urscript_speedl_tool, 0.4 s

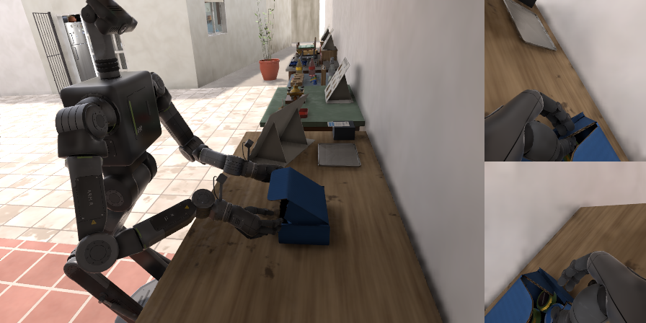R 51 562 789, 82 33 47, 44 16 -88, 31, tips 15 24 125, 23 70 126, 6 69 125, -10 40 66, -22 39 60. L 134 563 1015, 71 23 -66, -62 -24 -75, 6, tips 16 -38 123, 23 -58 125, 6 -59 125, -10 -42 58, -22 -40 53. Base. Camera 664, -3 42 91, 100 8 0

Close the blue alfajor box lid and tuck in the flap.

speedl(in_tool([0.002, 0.014, -0.071, 0.38, -0.31, -0.46]), a=5) # right
rq_move(166) # right
set_thumb([0.000, -0.004, 0.000]) # right
set_index([0.000, 0.003, 0.000]) # right
set_middle([-0.001, 0.006, 0.000]) # right
set_ring([0.000, 0.000, 0.000]) # right
set_little([0.000, 0.000, 0.000]) # right
speedl(in_tool([0.000, 0.001, 0.000, 0.00, 0.00, 0.00]), a=5) # left
rq_move(255) # left
set_thumb([0.000, 0.000, 0.000]) # left
set_index([0.000, 0.000, 0.000]) # left
set_middle([0.000, 0.000, 0.000]) # left
set_ring([0.000, 0.000, 0.000]) # left
set_little([0.000, 0.000, 0.000]) # left
set_base([0.000, 0.000, 0.000])
